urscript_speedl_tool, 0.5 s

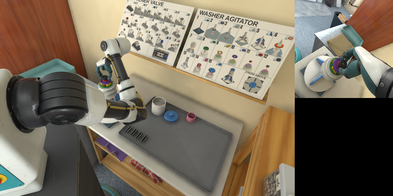R -212 542 739, 1 100 0, -94 1 33, 29, tips 15 28 124, 24 72 126, 6 72 126, -10 40 66, -22 39 60. Base. Camera 820, 2 68 73, 100 -3 0

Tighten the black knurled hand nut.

speedl(in_tool([0.003, 0.000, -0.001, -0.01, 0.00, 0.80]), a=5)
rq_move(231)
set_thumb([0.007, 0.062, -0.027])
set_index([-0.004, -0.034, -0.010])
set_middle([-0.002, -0.036, -0.013])
set_ring([0.000, 0.000, -0.006])
set_little([0.002, 0.000, -0.006])
set_base([0.000, 0.000, 0.000])
